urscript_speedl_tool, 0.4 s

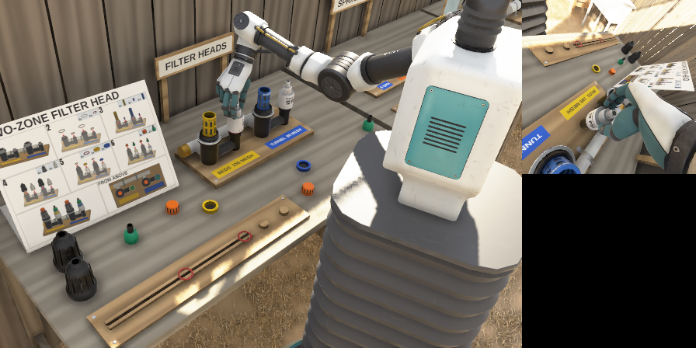R -17 832 1257, 0 100 0, -47 0 -88, 35, tips 15 22 124, 24 72 125, 7 71 125, -10 40 66, -22 39 60. Base. Camera 987, 4 65 76, 100 -6 0

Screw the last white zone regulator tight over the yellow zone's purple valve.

speedl(in_tool([0.001, 0.001, 0.000, 0.00, 0.00, -0.53]), a=5)
rq_move(163)
set_thumb([0.000, 0.000, 0.000])
set_index([0.000, 0.000, 0.000])
set_middle([0.000, 0.000, 0.000])
set_ring([0.000, 0.000, 0.000])
set_little([0.000, 0.000, 0.000])
set_base([0.000, 0.000, 0.000])
